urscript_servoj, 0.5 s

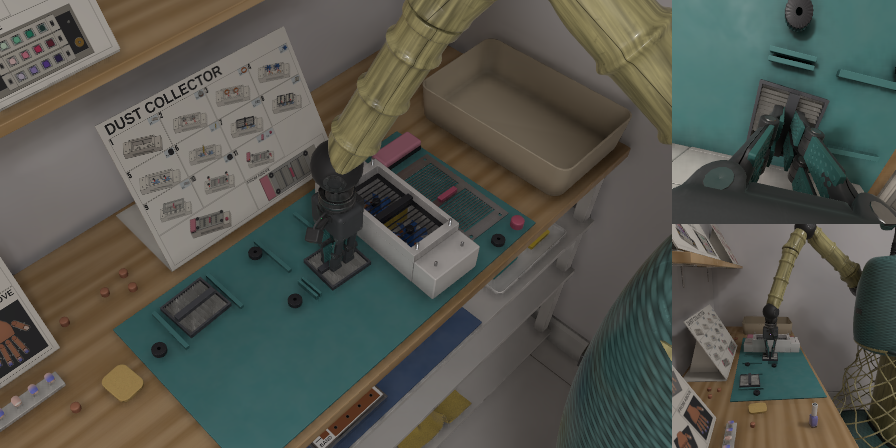R joints 129 -7 18 107 -24 -24 135, 678 -23 33, 0 0 -100, 99 -11 0, 11. Torso joints 642. Base. Camera 82 604 1124, 45 -47 -76, -73 -69 0
servoj([2.2571, -0.1164, 0.3071, 1.8736, -0.4146, -0.4240, 2.3500])
rq_move(229)
set_torso([0.642])
set_base([0.000, 0.000, 0.0000])

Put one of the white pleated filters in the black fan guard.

servoj([2.3213, -0.0951, 0.3256, 1.8911, -0.3922, -0.4740, 2.3289])
rq_move(254)
set_base([0.000, 0.000, -0.0003])
